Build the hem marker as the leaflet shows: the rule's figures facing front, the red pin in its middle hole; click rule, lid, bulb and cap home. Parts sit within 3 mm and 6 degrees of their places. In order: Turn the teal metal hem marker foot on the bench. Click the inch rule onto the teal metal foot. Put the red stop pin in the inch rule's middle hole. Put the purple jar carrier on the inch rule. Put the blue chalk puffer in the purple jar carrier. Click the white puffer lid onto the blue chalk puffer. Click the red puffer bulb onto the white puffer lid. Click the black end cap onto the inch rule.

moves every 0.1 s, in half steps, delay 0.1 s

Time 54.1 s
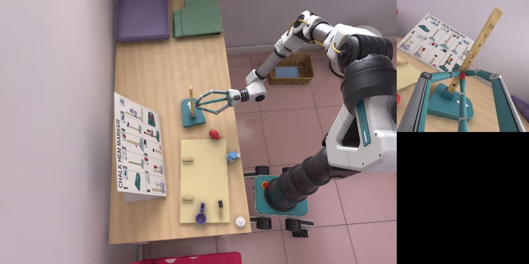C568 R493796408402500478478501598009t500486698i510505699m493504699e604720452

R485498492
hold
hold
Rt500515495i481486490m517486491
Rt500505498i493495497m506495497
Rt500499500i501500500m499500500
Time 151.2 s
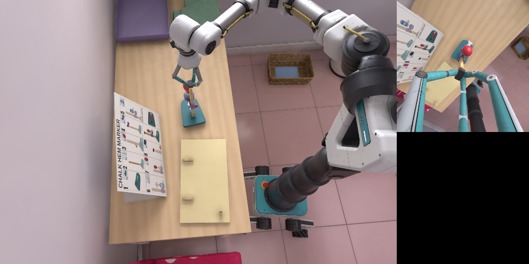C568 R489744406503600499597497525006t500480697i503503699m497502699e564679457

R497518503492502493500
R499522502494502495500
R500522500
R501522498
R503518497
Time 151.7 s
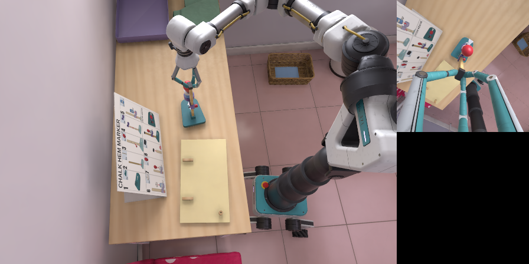C568 R489748406507600495597495524006t500480697i503503699m497502699e563680456

hold
hold
hold
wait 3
R501496496
hold
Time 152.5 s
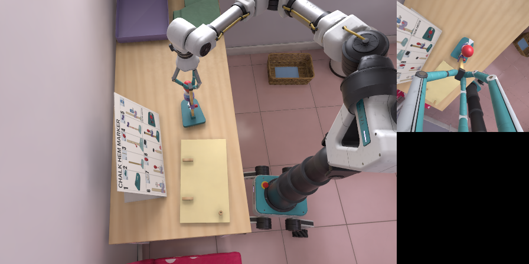C568 R489750406507600495597495524006t500480697i503503699m497503699e563681456

hold
R501504496
R501510496
R503518497
R501520498
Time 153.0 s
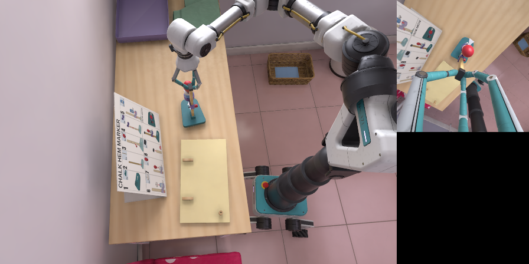C568 R489751406506600495597495524006t500480697i504503699m498503699e563682456

R501520498
hold
hold
R503510497
R503502497
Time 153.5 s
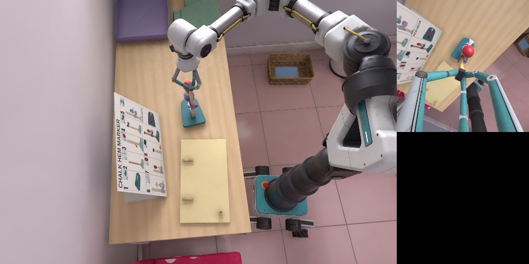C568 R489751406506600495597496524006t500481696i503503699m498503699e563682456

R503496497
R503490497
R503490497
hold
hold
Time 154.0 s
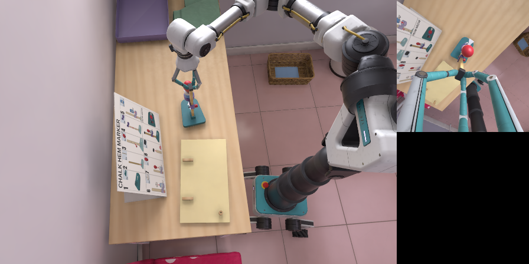C568 R489751406507600495597495524006t500480696i503503699m497503699e563682456

Rt500506498i475485485m524484485
Rt500490500i512506500m487506500
Rt500488500
Rt500490499
Rt500500501i507504501m492504501
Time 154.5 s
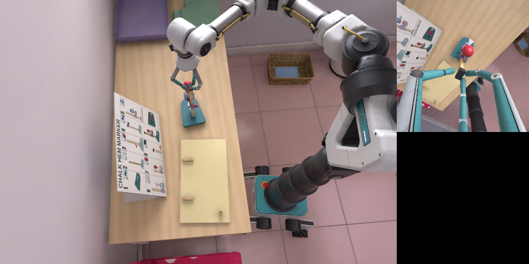C568 R489750406506600495597495524028t500469696i513508699m487508699e563682456

R503498497t500503502i502501501m498501501
hold
Rt500500502i499499500m501499500
Rt500499501
hold
Rt500499500
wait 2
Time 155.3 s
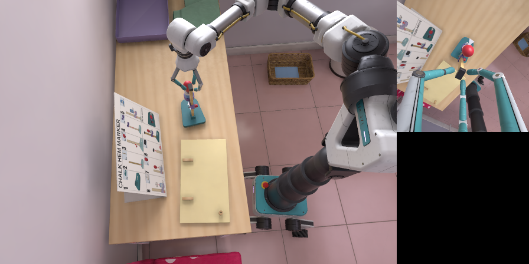C568 R489750406507600495597495524032t500469699i516509700m484509700e563682456

R507474501t500501500i510506500m490506500
R511450502t500495500i515509500m485509500
R521424500503500508500t500489500i518511500m482510500
R528412495507500517500t500485500i516509500m484509500
R535400488512500526500
R537398482513500530500m495503500
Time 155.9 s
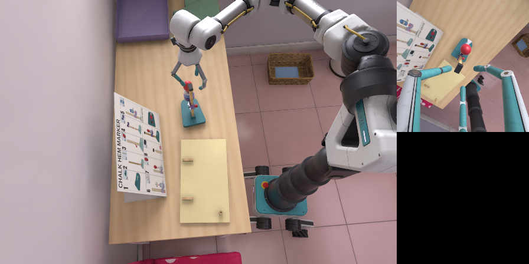C568 R491740406503600496597498524069t500458699i535520700m465520700e566678458

R533408481512500529500
R527428484509500524500
R516456490
R508478494
R503492497502500501500
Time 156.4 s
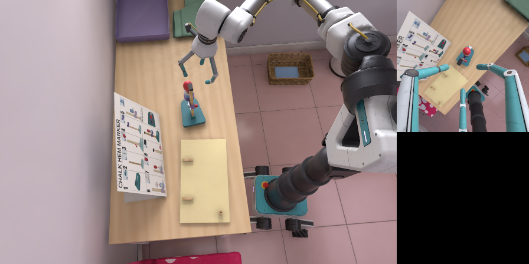C568 R496723404484599503596515524080t500454699i540523700m460523700e572672462

hold
hold
hold
hold
R503498497
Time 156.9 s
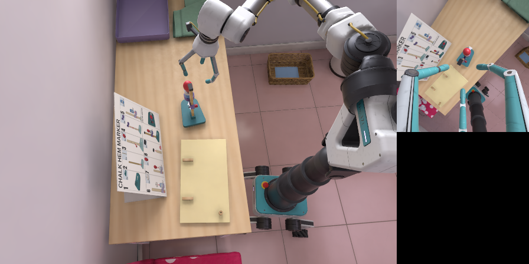C568 R496722404483598504596515524080t500454699i540523700m460523700e572672462

hold
hold
hold
hold
hold
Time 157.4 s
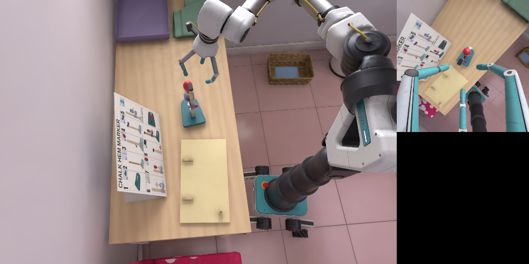C568 R496722404483598504596515524080t500454699i540523700m460523700e572672462

done
